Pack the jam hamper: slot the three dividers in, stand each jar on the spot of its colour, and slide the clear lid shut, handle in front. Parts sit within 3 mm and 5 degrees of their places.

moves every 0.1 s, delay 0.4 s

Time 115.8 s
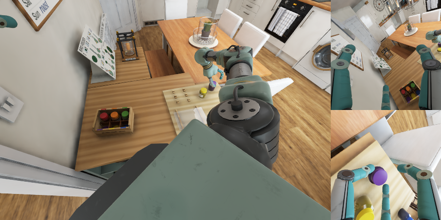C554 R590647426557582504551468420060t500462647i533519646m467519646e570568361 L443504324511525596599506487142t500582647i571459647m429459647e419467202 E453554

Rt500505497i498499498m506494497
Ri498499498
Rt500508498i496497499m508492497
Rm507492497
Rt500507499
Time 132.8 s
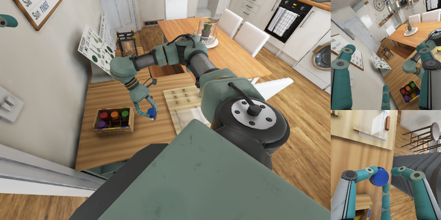C554 R483626346549582470484474405039t500470646i519511644m473515647e525561369 L443504324511525596599506487142t500582647i571459647m429459647e420467202 E453554

R448500495500505501500e448508474
R461500495501504501500e460504478
R479499497
hold
hold
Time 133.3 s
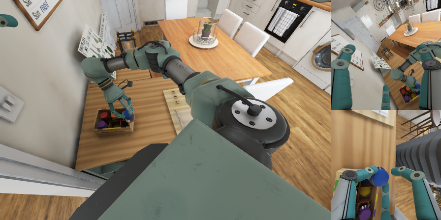C554 R453627345546582465474474407039t500470646i519511644m473515647e498563362 L443504324511525596599506487142t500582647i571459647m429459647e420467202 E453554

hold
hold
R502503499
R502509499
R502519499500500499500
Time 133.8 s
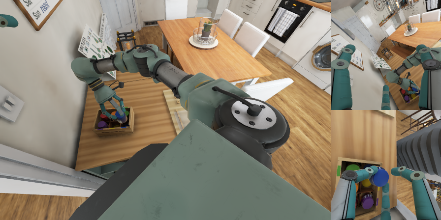C554 R446627344544582464472475407039t500470646i519511644m473515647e488563356 L444504324511525596599506487142t500582647i571459647m429459647e420467202 E453554

R501526499
R501532499
R501533499
R501531499
R501527499
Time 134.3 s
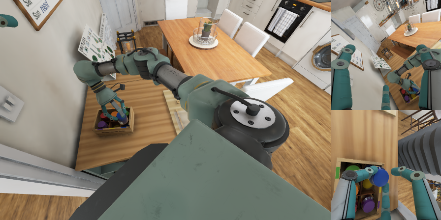C554 R446634344545582464472475407039t500470646i519511644m473515647e487568355 L443504324511525596599506487142t500582647i571459647m429459647e420467202 E453554

R501520499500500501500
R501513498
R501507499
R501503499
hold
